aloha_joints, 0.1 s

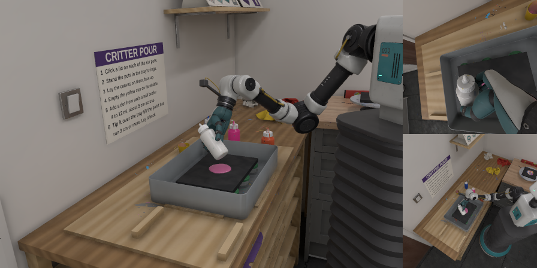R joints 16 26 112 44 -93 105, 513 -251 181, 31 83 -47, 36 -56 -75, 42, tips 15 16 124, 21 73 125, 4 74 126, -13 68 121, -28 69 109. Torso joints 445. Base. Camera 847 756 568, -27 -91 -32, -95 30 -4
[0.288, 0.461, 1.951, 0.772, -1.631, 1.826, 0.44, 0.015, 0.016, 0.124, 0.021, 0.073, 0.125, 0.004, 0.074, 0.126, -0.013, 0.068, 0.121, -0.028, 0.069, 0.109, 0.445, 0.000, 0.000, 0.000]

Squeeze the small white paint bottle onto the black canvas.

[0.262, 0.288, 2.025, 0.697, -1.729, 1.873, 0.29, 0.016, 0.032, 0.122, 0.021, 0.065, 0.124, 0.004, 0.068, 0.124, -0.012, 0.067, 0.121, -0.028, 0.069, 0.109, 0.445, 0.000, 0.000, 0.000]
